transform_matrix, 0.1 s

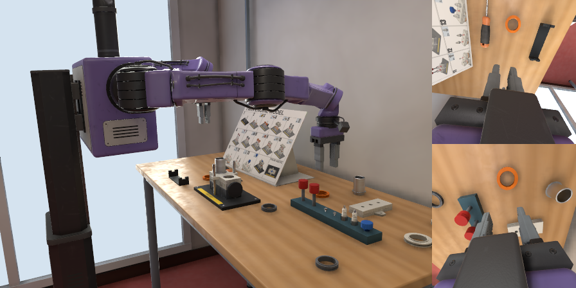R 649 -235 122, 0 0 -100, 100 -2 0, 48. L 451 260 231, 1 0 -100, -100 4 -1, 18. Base. Camera -137 -1070 416, 42 89 -19, 90 -44 -4
right matrix: 0.019 1.000 0.005 0.649 1.000 -0.019 0.000 -0.235 0.000 0.005 -1.000 0.122; gripper: 0.048
left matrix: -0.037 -0.999 0.007 0.451 -0.999 0.037 0.000 0.260 0.000 -0.007 -1.000 0.231; gripper: 0.018
base: 0.000 0.000 0.000

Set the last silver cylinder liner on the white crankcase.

right matrix: 0.019 1.000 0.002 0.650 1.000 -0.019 0.000 -0.235 0.000 0.002 -1.000 0.121
left matrix: -0.037 -0.999 0.004 0.452 -0.999 0.037 0.000 0.260 -0.001 -0.004 -1.000 0.230
base: 0.052 0.000 0.000
